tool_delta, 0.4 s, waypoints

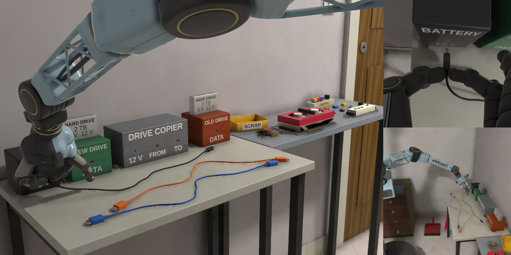R -351 414 1042, -22 85 48, 80 -12 59, 4, tips 0 -15 159, 30 94 177, 0 12 161, -30 94 177. Camera 1242, -1 27 96, 100 2 0

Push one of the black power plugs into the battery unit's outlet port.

R504501502500500499496t500510493i500500500m500486492r500500500
